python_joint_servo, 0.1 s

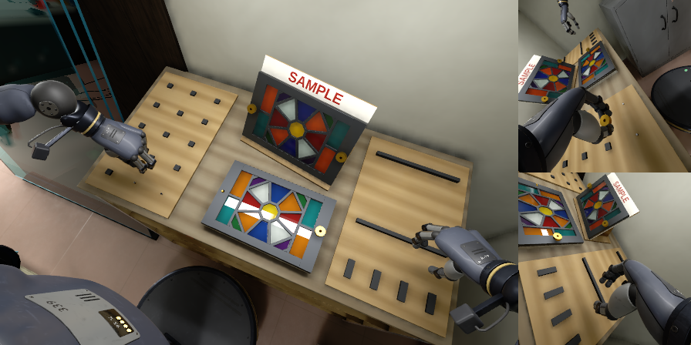R joints 33 69 -19 92 95 -76 -37, 514 -422 123, 0 0 -100, 69 72 0, 36, tips 15 21 124, 24 73 126, 6 72 125, -10 40 66, -21 39 60. L joints 72 85 -81 130 105 -54 -38, 358 241 89, -1 0 -100, -25 97 1, 16, tips 15 -31 124, 24 -58 125, 7 -65 125, -10 -42 56, -22 -42 51. Torso joints 670. Base. Camera 270 -194 708, 34 25 -91, 54 -84 -3
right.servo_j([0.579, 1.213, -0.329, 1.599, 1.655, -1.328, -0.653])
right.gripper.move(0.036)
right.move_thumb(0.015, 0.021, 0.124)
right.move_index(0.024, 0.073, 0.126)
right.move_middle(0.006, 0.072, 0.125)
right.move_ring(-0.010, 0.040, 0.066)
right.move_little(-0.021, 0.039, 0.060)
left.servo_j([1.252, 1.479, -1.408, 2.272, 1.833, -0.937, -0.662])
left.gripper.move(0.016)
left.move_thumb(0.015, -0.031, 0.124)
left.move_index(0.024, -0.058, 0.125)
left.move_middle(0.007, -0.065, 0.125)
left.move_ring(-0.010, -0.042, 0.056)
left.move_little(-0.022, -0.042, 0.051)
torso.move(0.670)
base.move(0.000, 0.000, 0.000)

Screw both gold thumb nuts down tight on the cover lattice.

right.servo_j([0.687, 1.117, -0.378, 1.523, 1.715, -1.512, -0.925])
right.gripper.move(0.035)
right.move_thumb(0.015, 0.022, 0.125)
left.servo_j([1.318, 1.404, -1.454, 2.333, 1.517, -0.866, -0.108])
left.gripper.move(0.001)
left.move_thumb(0.016, -0.042, 0.121)
left.move_index(0.023, -0.054, 0.123)
left.move_middle(0.006, -0.058, 0.123)
left.move_ring(-0.010, -0.043, 0.056)
left.move_little(-0.021, -0.041, 0.052)
torso.move(0.672)
